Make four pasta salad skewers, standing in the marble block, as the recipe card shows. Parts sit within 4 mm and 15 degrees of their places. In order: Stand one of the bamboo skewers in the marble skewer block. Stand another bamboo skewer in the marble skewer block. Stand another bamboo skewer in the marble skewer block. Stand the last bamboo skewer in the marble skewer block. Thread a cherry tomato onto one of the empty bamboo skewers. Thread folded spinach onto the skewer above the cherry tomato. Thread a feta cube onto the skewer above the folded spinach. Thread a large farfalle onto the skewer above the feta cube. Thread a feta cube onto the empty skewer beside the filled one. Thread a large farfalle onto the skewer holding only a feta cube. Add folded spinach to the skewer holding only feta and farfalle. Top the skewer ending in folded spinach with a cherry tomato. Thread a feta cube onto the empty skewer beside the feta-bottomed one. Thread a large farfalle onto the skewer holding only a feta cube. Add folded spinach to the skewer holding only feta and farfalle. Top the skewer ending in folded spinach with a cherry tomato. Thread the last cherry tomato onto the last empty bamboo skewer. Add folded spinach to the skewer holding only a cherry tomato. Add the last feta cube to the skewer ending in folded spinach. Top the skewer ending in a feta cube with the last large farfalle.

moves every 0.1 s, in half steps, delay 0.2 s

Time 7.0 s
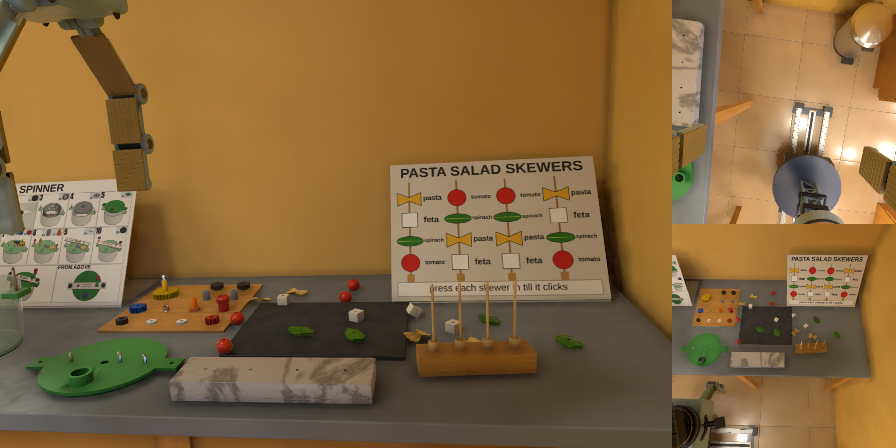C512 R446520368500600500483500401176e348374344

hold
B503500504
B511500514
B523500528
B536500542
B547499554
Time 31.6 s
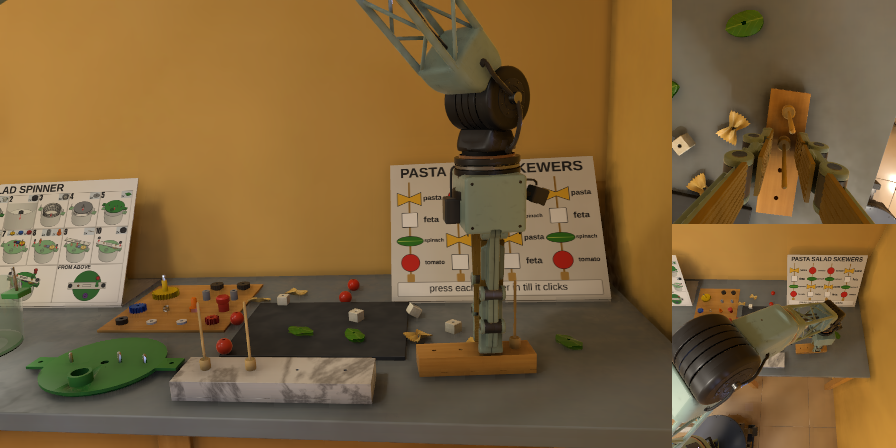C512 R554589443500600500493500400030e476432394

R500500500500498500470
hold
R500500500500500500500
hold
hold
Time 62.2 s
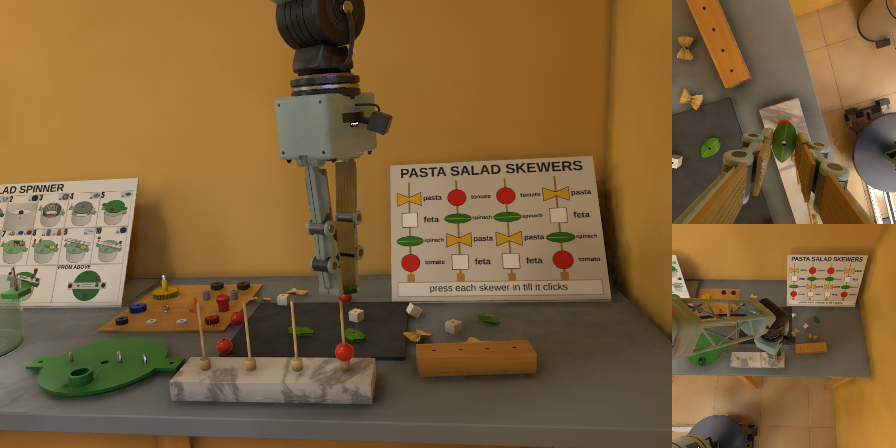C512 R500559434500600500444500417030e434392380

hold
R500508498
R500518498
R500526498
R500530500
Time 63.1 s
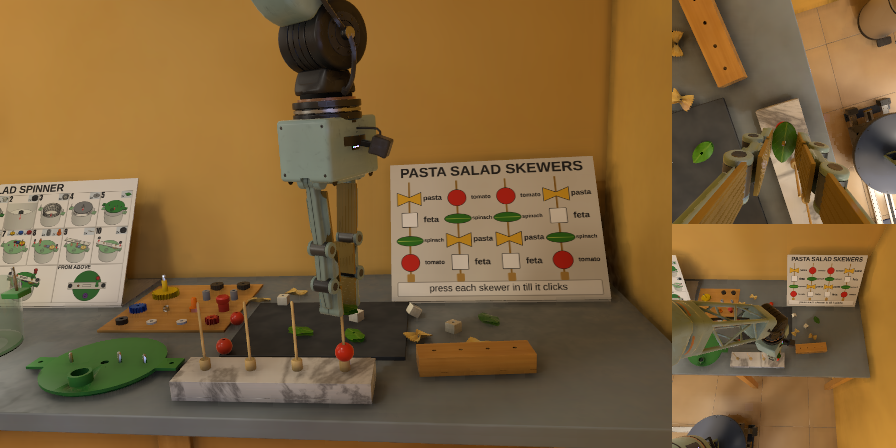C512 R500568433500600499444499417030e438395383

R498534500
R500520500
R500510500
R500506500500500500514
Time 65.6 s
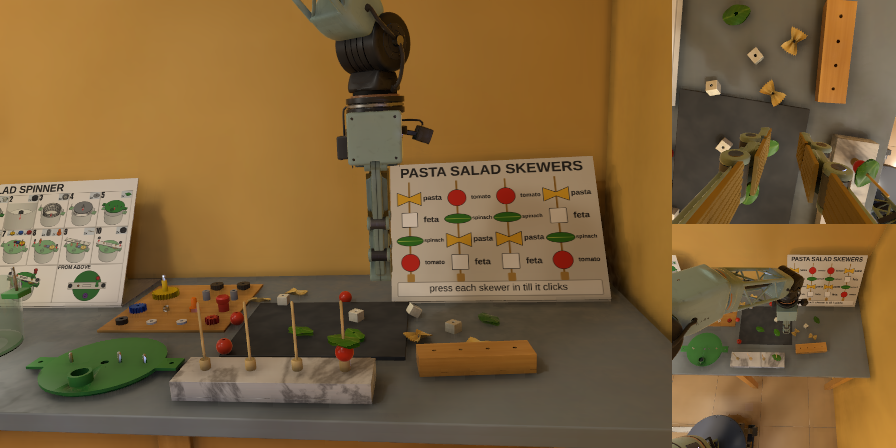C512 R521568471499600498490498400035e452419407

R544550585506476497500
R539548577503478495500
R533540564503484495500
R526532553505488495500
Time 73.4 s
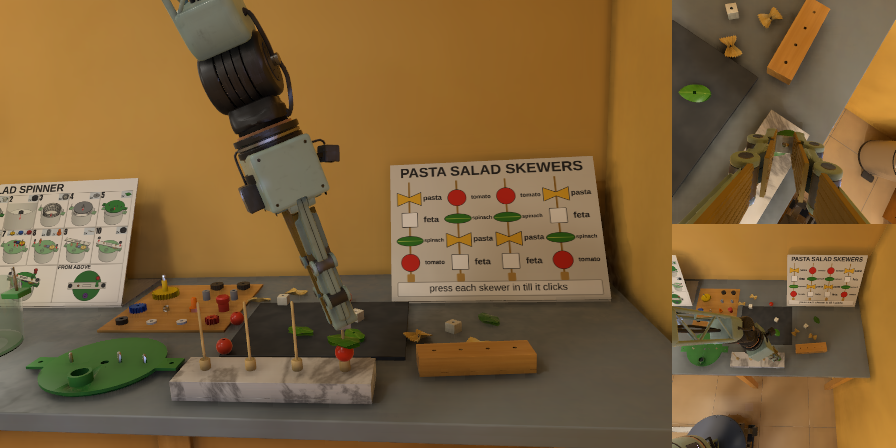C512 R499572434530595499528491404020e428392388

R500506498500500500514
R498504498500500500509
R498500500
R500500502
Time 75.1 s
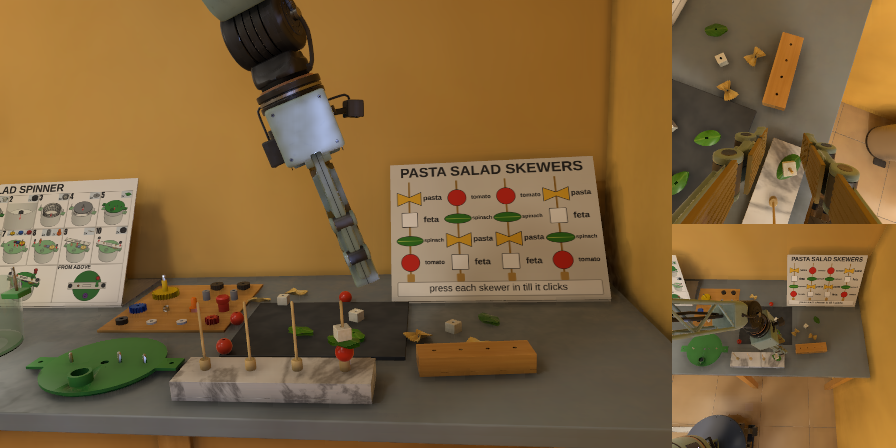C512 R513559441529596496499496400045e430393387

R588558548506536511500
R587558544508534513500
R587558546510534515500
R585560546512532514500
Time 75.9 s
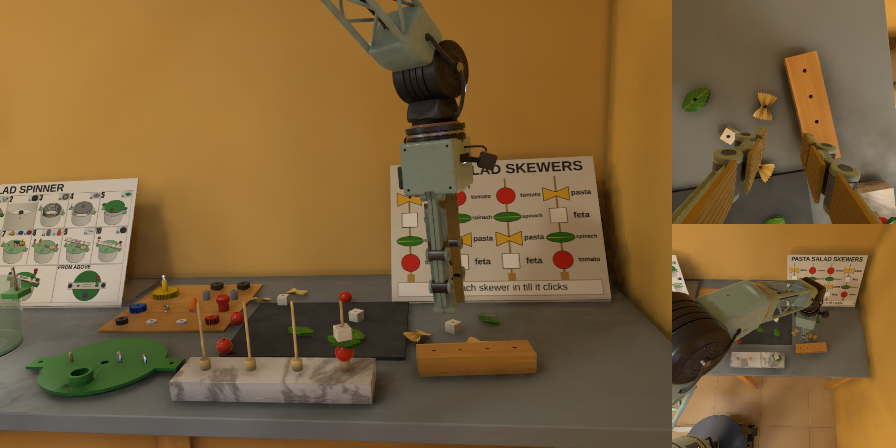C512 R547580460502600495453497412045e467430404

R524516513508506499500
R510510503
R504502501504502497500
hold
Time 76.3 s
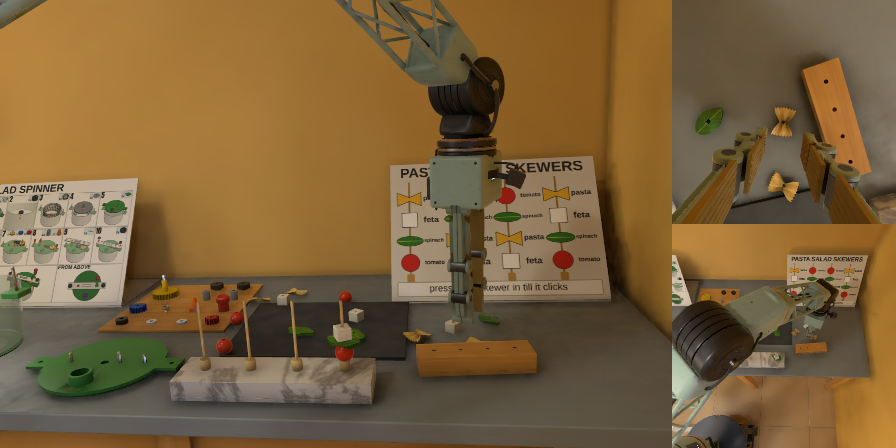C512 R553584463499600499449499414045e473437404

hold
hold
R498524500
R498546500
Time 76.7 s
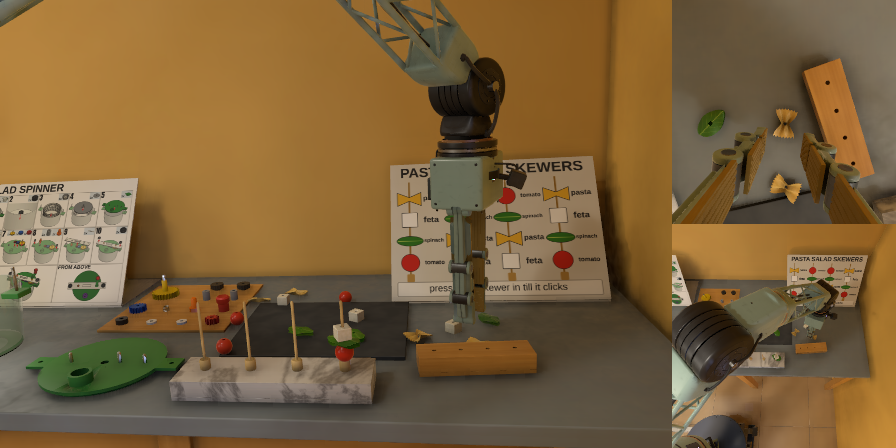C512 R553584464500600500448500415045e473436404

R500558500
R500548500500498500500
R500534500
R500520500
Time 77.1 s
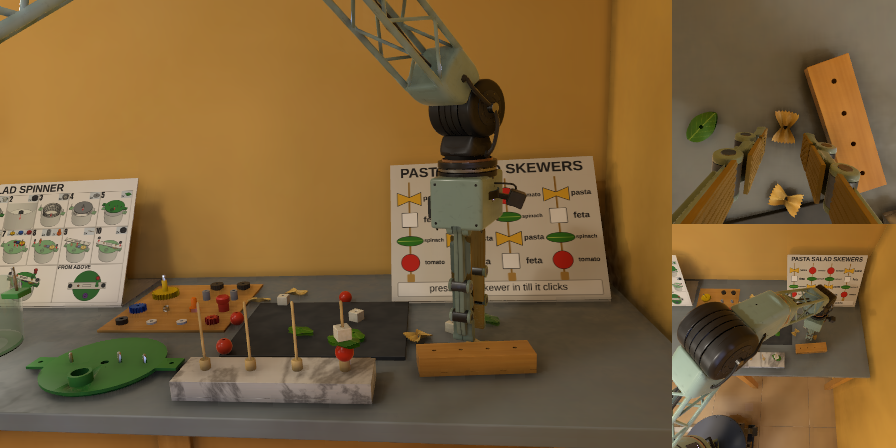C512 R553594463500600500449500414045e475441406

R500508500
hold
hold
R500500500500500500460
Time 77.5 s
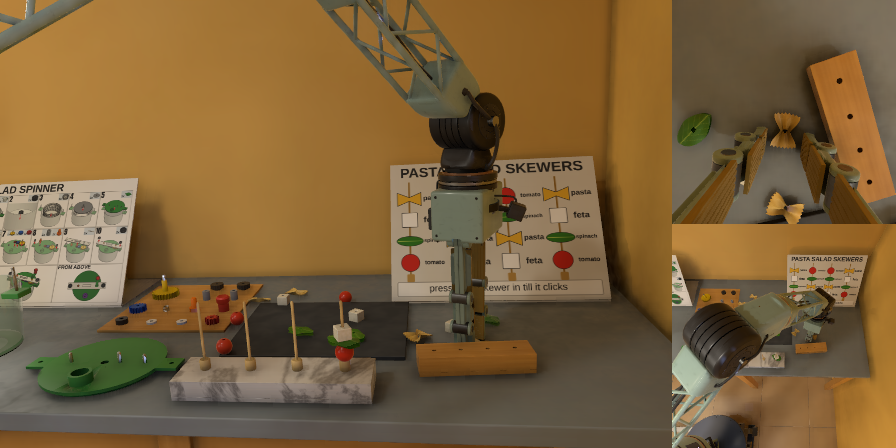C512 R553597464500600500449500414045e476443406

R500500500500500500460
R500500500500500500460
R500500500500500500468
hold
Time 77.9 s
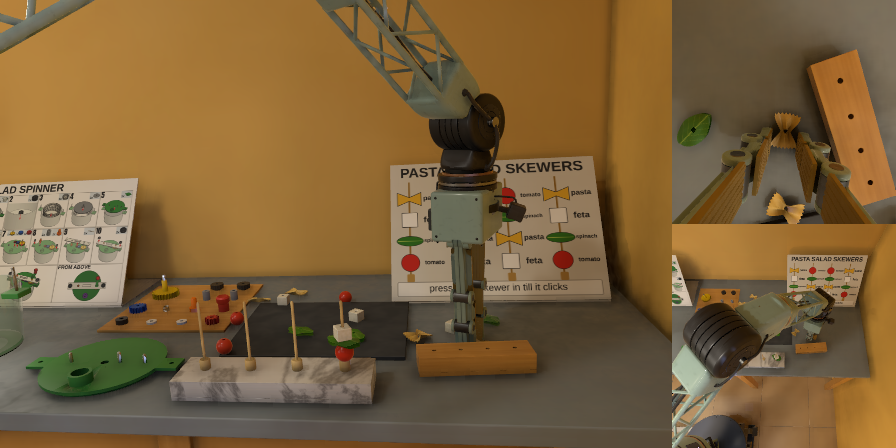C512 R553597464500600500449500414030e476443406

R500500500
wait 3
R495480497
R485460492
R459442480500502500500
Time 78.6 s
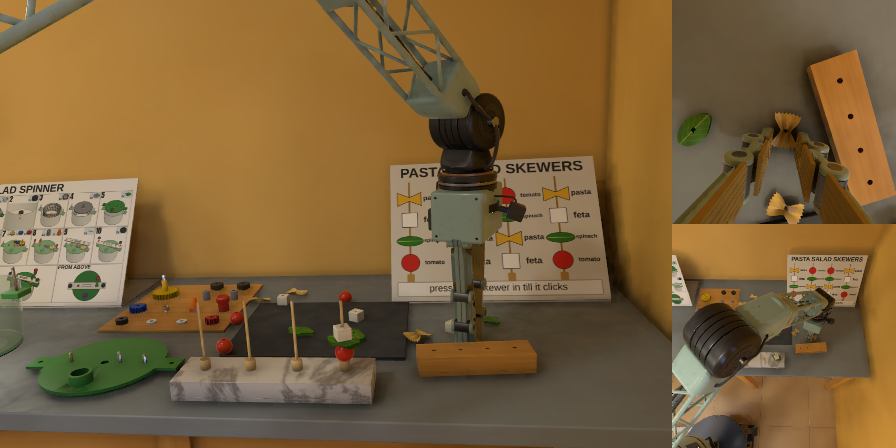C512 R553596463500600500449500414030e475442406

R435440469
R420436461498502500500
R415432458498502502500
R413436456497504505500
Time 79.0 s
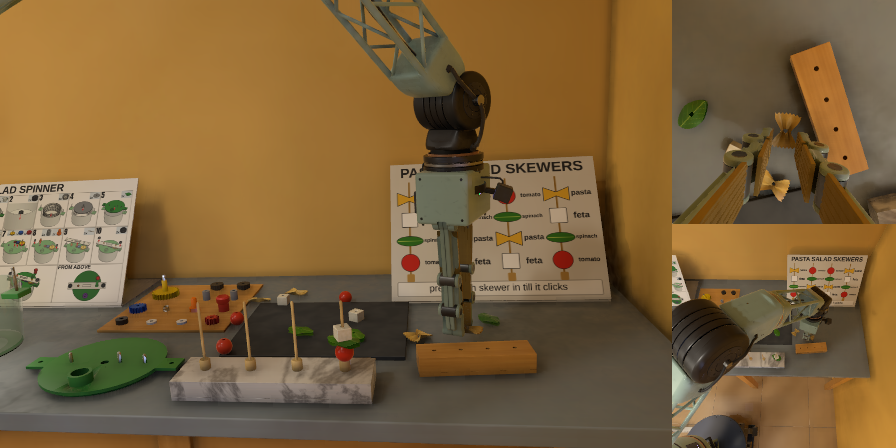C512 R545587460501600501448501415030e469431402

R415436454
R413438456497502507500
R413438456497502507500
R413444458
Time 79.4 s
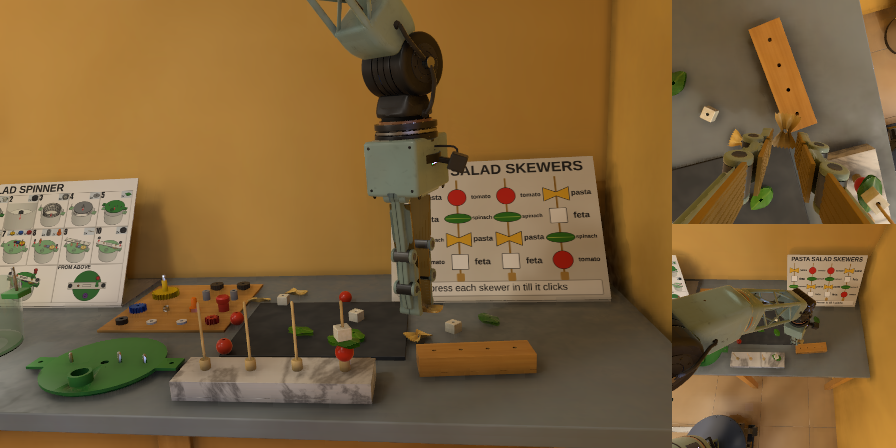C512 R525572450503600501446503416030e451408392

R413452458497502505500
R424466460497504505500
R435480467
R452492477
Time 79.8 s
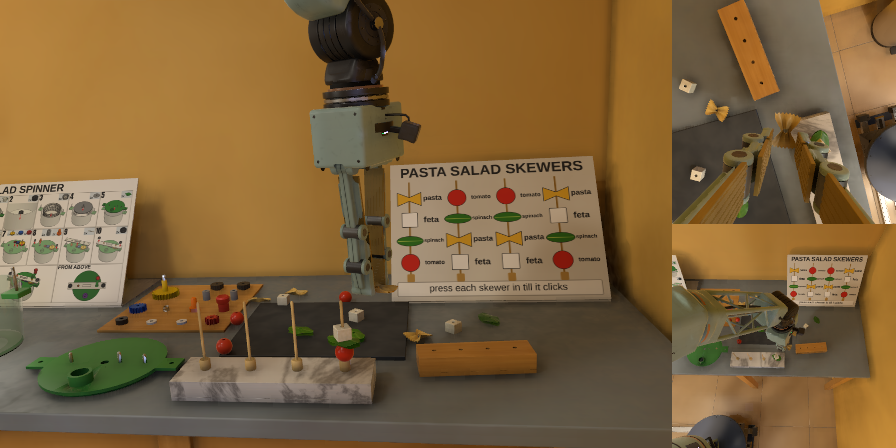C512 R507561441502600501445503417030e437395384

R467498484
R480498491
R489502493
hold
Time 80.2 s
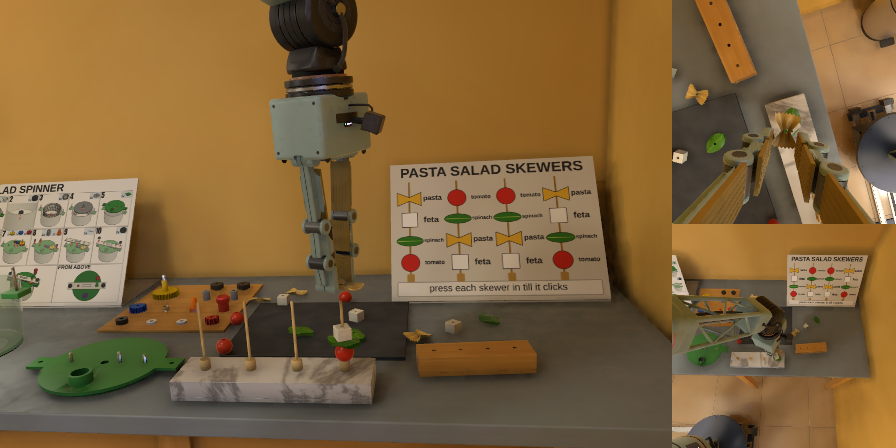C512 R498559436501600500444501417030e433391381

hold
hold
R500508500
R500518500
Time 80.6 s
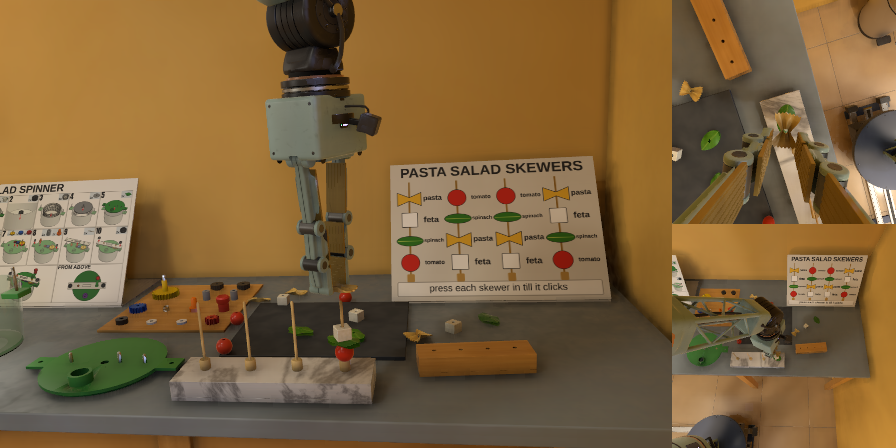C512 R497559436500600500444500417030e433392381

R500526500
R500530500
R500536500
R500540502
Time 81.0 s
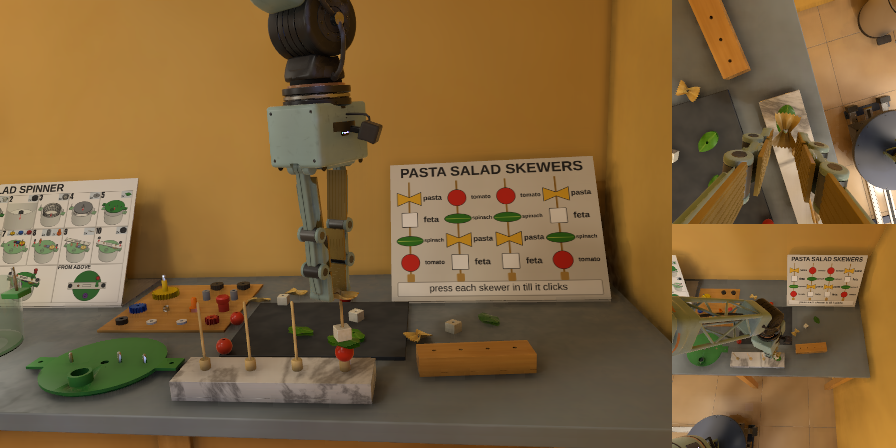C512 R497563436500600500444500417030e435394383

R500534500
R500522500
R500510498
R500506500500500500515
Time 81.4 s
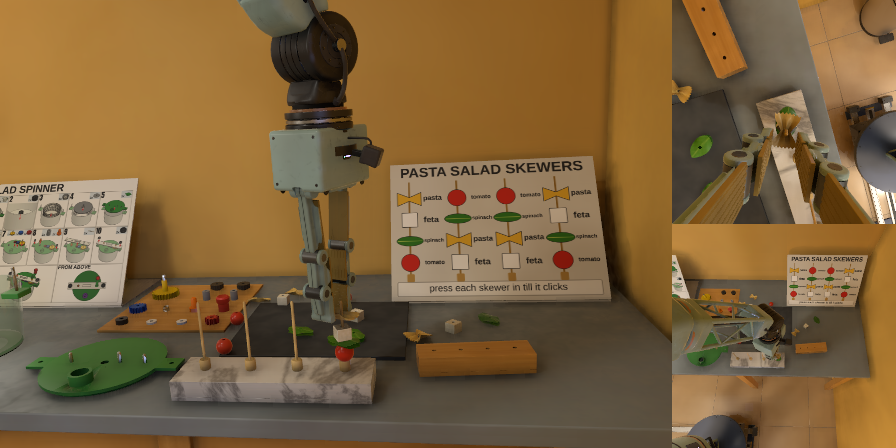C512 R497570436500600500444500417030e438397386

R500504500500500500509
hold
hold
hold
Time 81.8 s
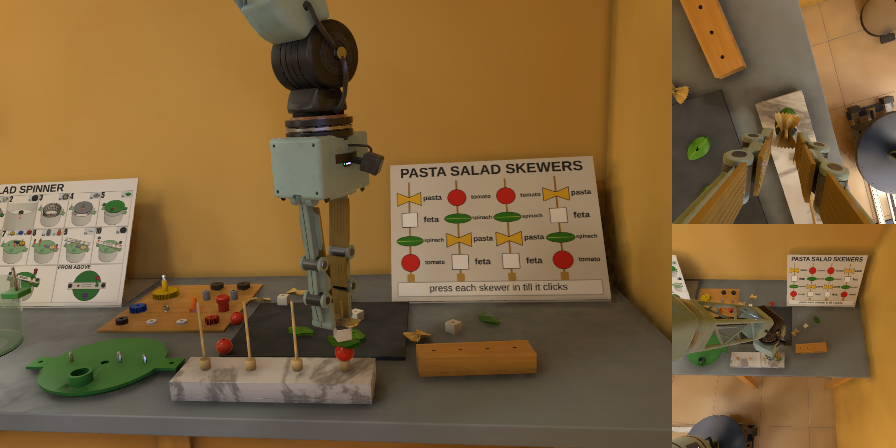C512 R497572436500600500444500417039e439397386

hold
R500476500
R502452502500502500496
R512424510500506500500
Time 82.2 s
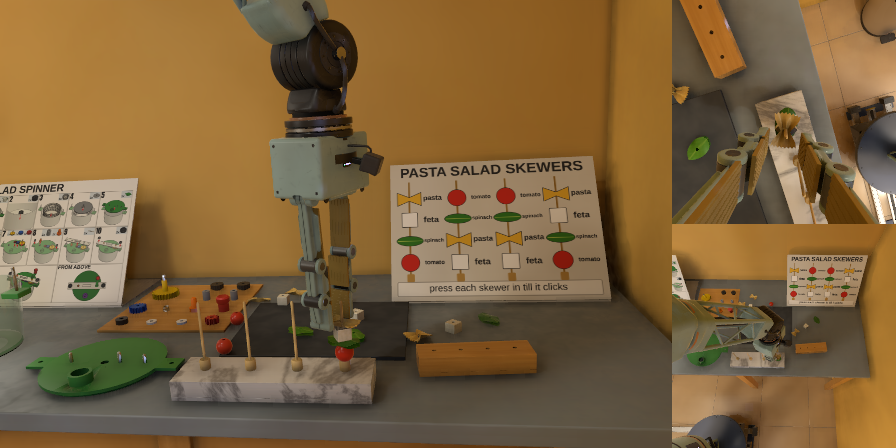C512 R497570436500600500444500417039e438396386

R528420524500510500500
R555450547500512502500
R578492564498512502500
R589534574498512502500
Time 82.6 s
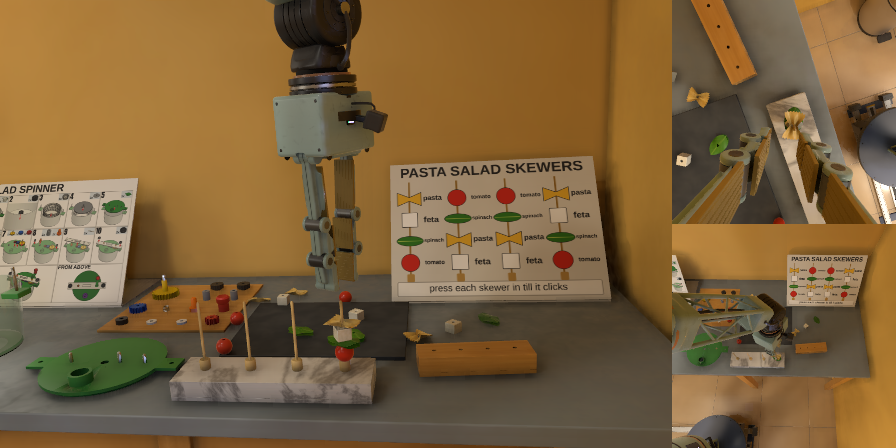C512 R503555440501600501439501421035e435393383

R587550572500512500500
R585554569502512498500
R585560571501512496500
R583560569503512495500
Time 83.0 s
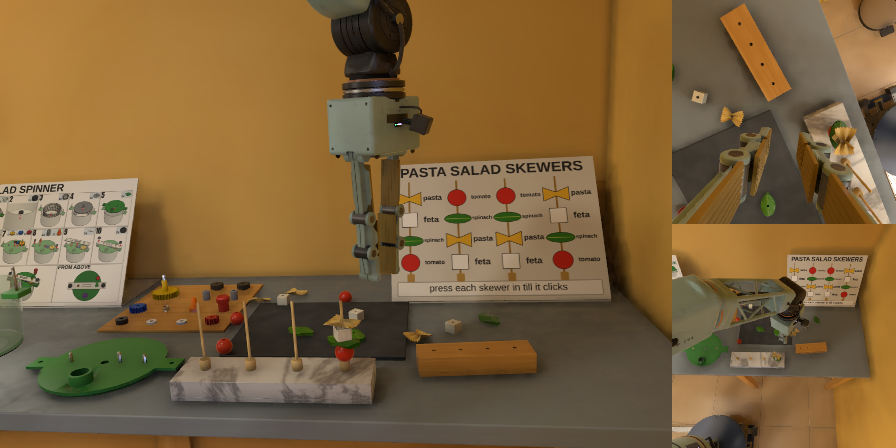C512 R521563455498600499433498426035e450409395

R580560567503512495500
R580560565503512495500
R576556564503512495500
R564548553503510493500
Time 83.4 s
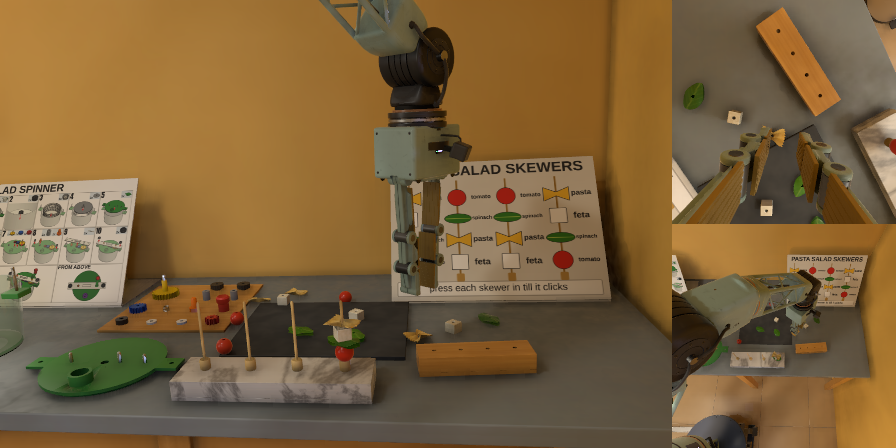C512 R537575469498600498427497432035e463427406

R550538541505506493500
R535528529505504495500
R523518519
R512510510
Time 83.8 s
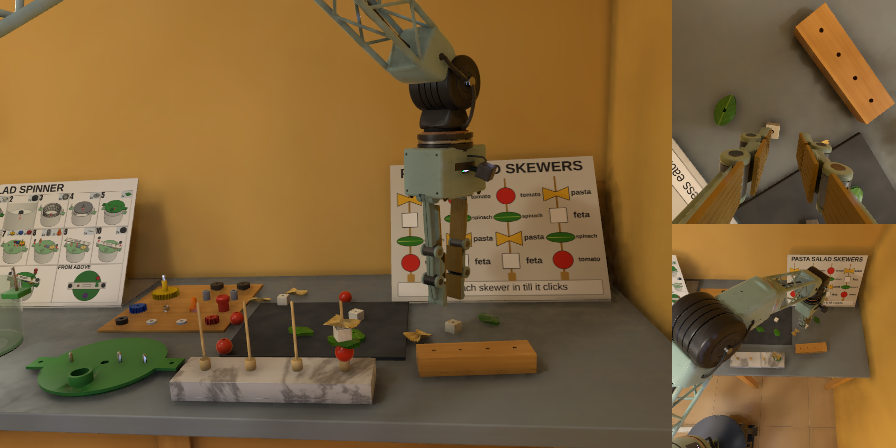C512 R548583478498600499423498436035e470441412

hold
hold
hold
R500524500
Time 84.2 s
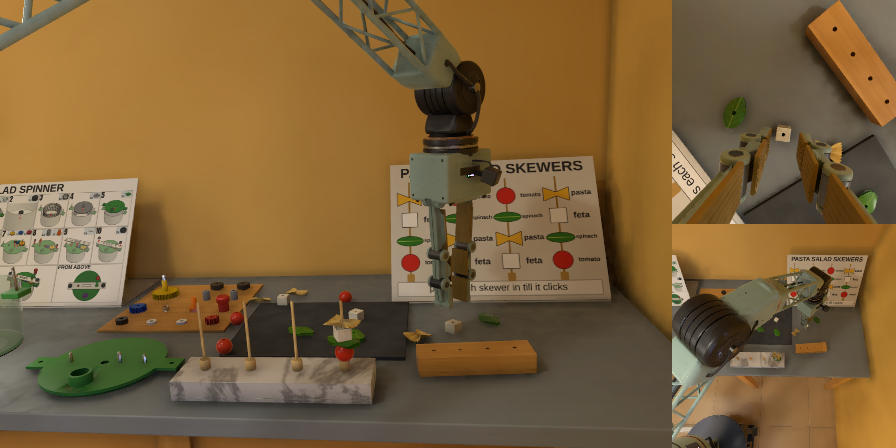C512 R549584479499600500423500436035e471442413

R500546500
R500560500
R500550500
R500532500
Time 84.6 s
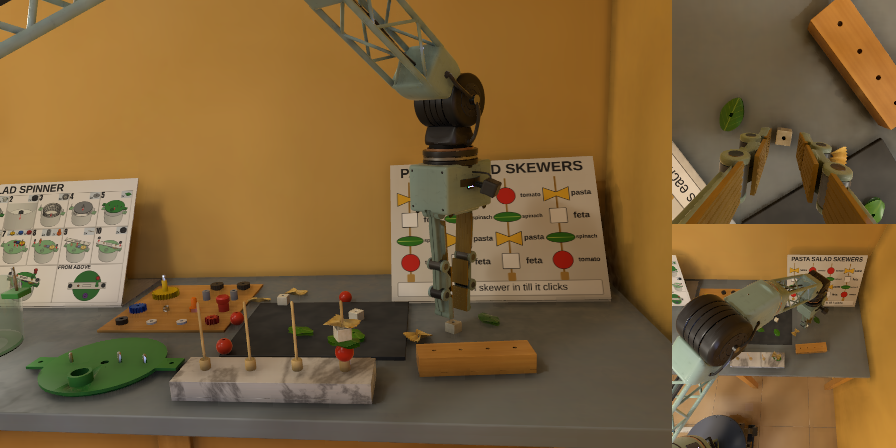C512 R549590479499600500423500436035e471444413

R500520500
R500508500
R500502500
hold
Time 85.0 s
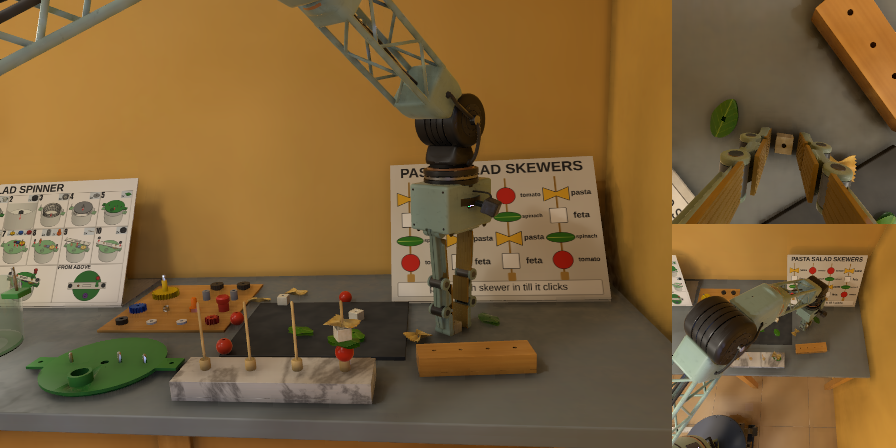C512 R549596479500600500423500436035e473448415

R500500500500500500465
hold
hold
hold
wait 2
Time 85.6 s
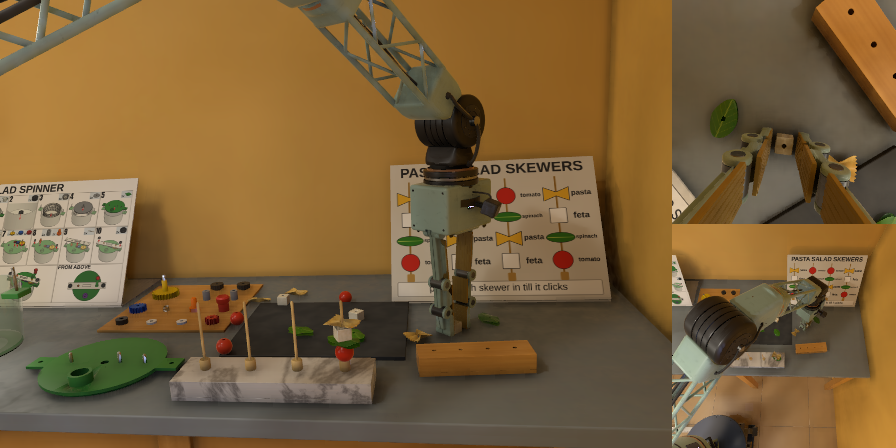C512 R549596479500600500423500436021e473448415

hold
hold
R495482497500496500500
R486464490500490500500
R462450475500478498500
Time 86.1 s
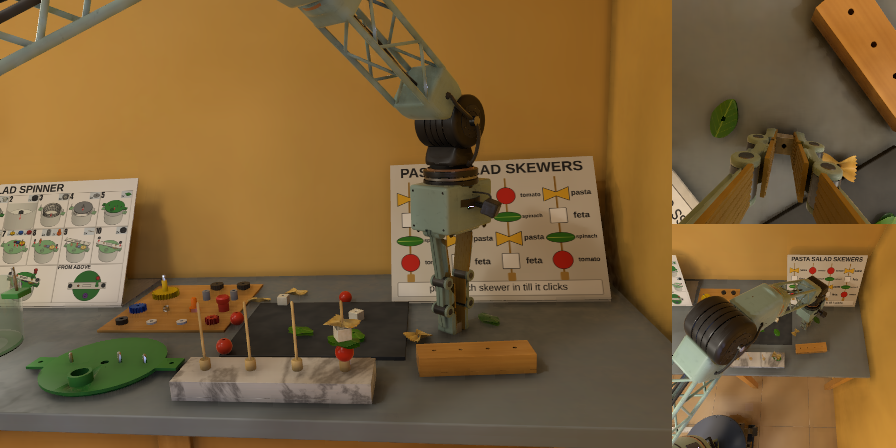C512 R549596479500600500423500436020e473447415

R440452462500468500500
R427452454498464500500
R424450450496462503500
R424454450497462505500
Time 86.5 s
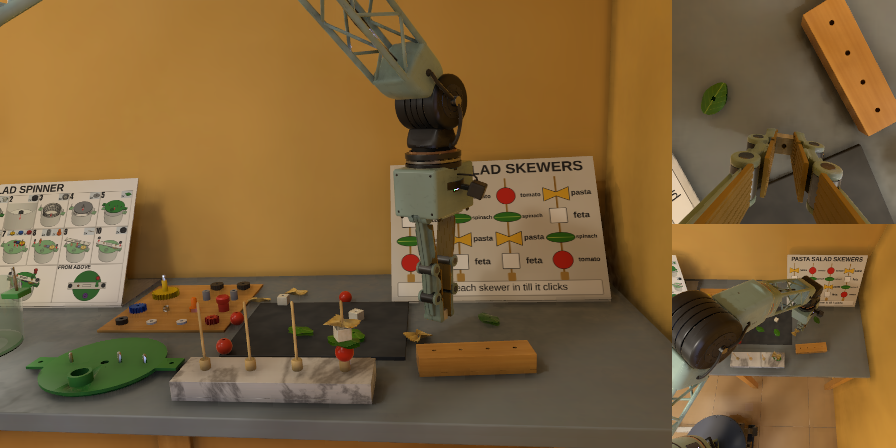C512 R538586472502600502438503422020e464431409

R424454450497460505500
R424454450497460505500
R422452449495460505500
R422452449495460505500
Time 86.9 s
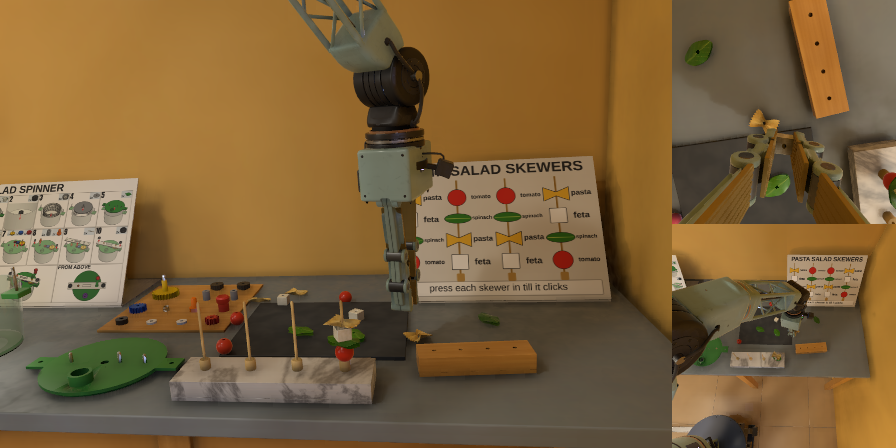C512 R525577463502600502459503409020e456419403

R422454451497460505500
R422456451497460505500
R422456449497460505500
R422460449497462505500
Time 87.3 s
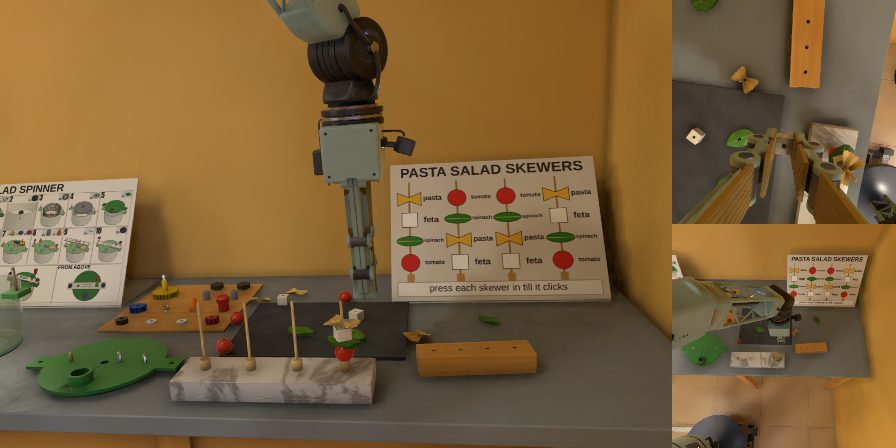C512 R506567451502600502491502400020e441401392

R424466450497464505500
R433478455497468505500
R442486462497472505500
R458494472497480505500
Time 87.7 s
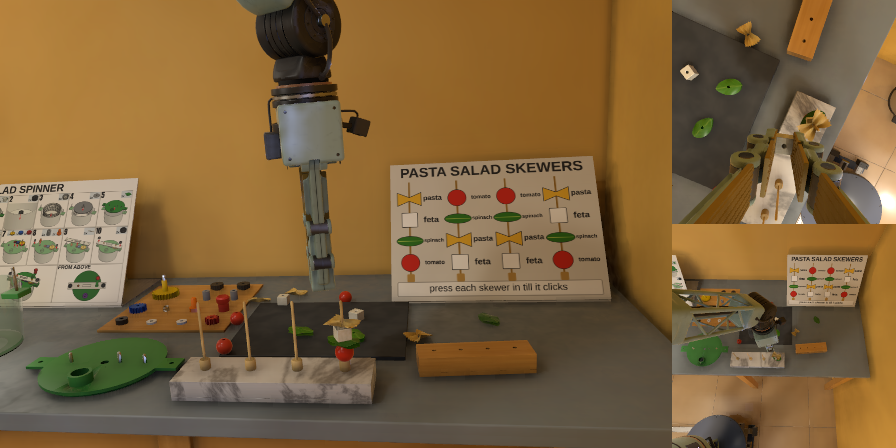C512 R491560441502600502517501402020e429391384

R469496480496488503500
R482500488
R491500493498498502500
R498500498
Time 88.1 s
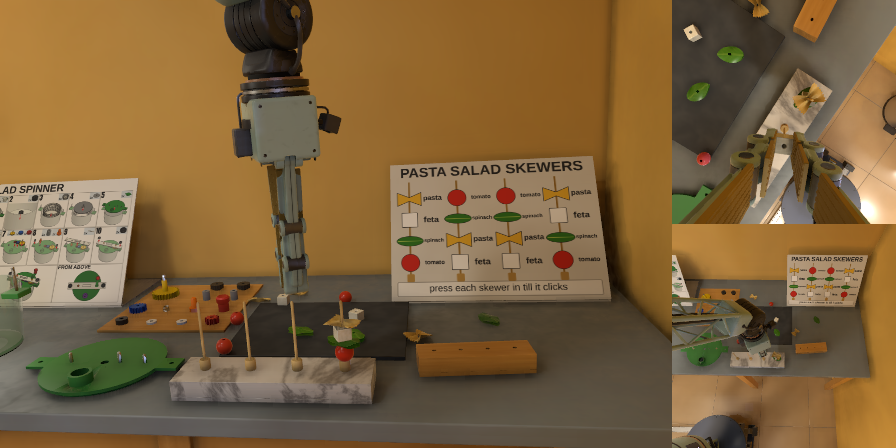C512 R484559436501600500527500404020e425387381

hold
hold
R500510502
R500518502
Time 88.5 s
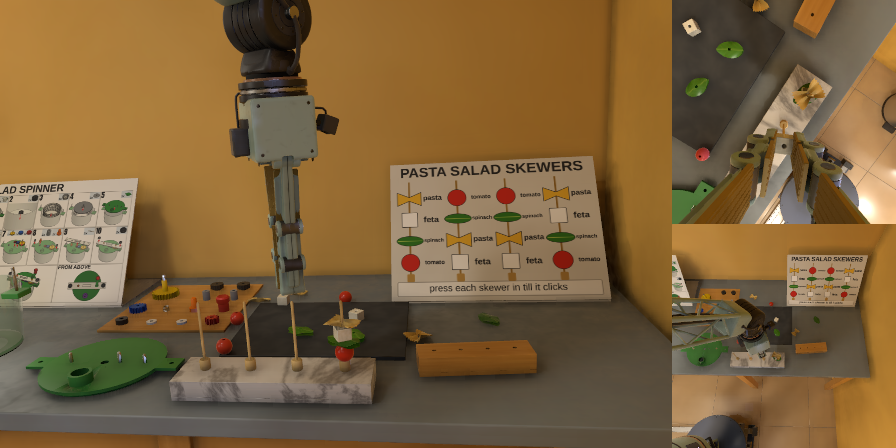C512 R483559436500600500528500404020e425388381

R500524502
R500526500
R500538500
R500554500
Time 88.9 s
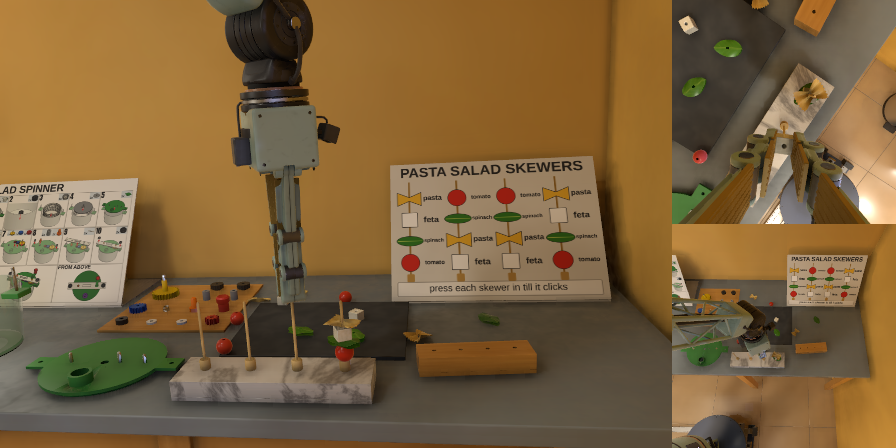C512 R483563436500600500528500404020e427389383

R500566500
R500572500
R500562500
R500548500
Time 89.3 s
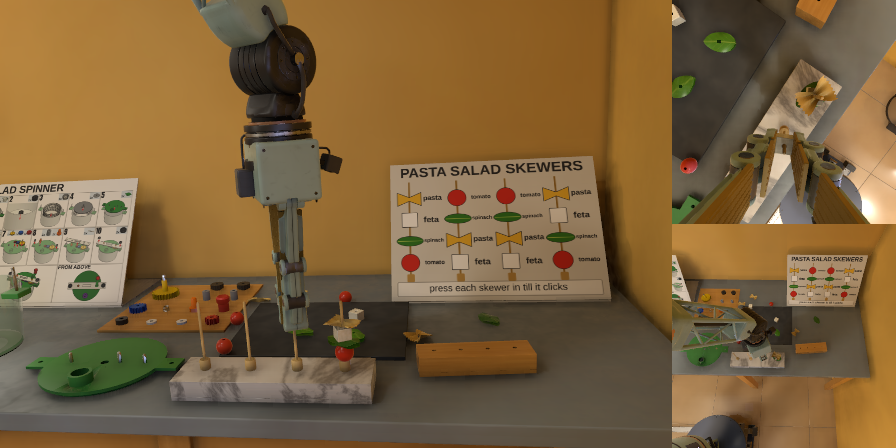C512 R483576436499600500528500404020e434396389

R500528500
R500518500
R500508500
R500506500500500500515
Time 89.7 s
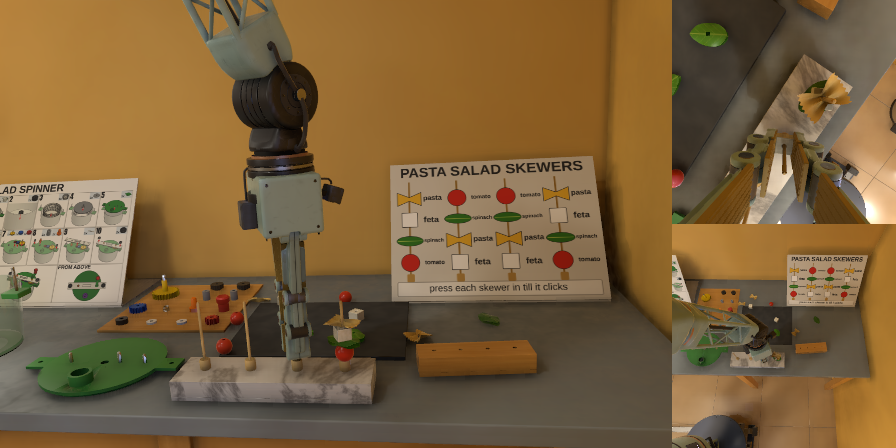C512 R483583436500600500528500404020e437399392

R500504500500500500509
hold
hold
hold
